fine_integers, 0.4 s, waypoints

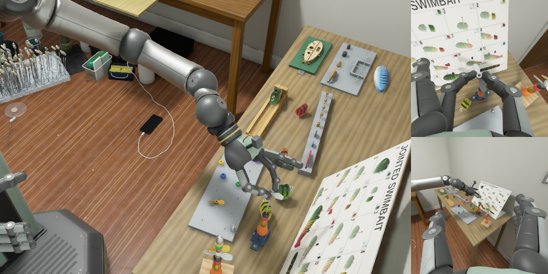R 478 -99 414, 55 83 -7, 83 -54 16, 126, tips 0 -75 145, 23 74 147, 0 74 147, -23 74 147. L 774 323 223, 84 -14 -52, -23 -97 -11, 7, tips 0 13 145, 23 -92 138, 0 -12 148, -23 -94 136. Base. Camera 971 -262 1075, -36 55 -75, 82 57 3
47789,-9890,41425,-16592,-10613,-16788,12610,0,-7529,14510,2303,7362,14674,0,7362,14674,-2303,7362,14674,77429,32278,22294,26967,-3928,15241,719,0,1294,14538,2303,-9184,13769,0,-1195,14766,-2303,-9379,13648,0,0,0

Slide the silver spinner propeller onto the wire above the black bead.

47793,-9876,41430,-16582,-10614,-16798,12610,0,-7528,14510,2303,7360,14675,0,7360,14675,-2303,7360,14675,77527,32237,19420,26971,-3926,15240,0,0,784,14362,2303,-9175,13776,0,-401,14439,-2303,-9345,13672,-5,7,-1
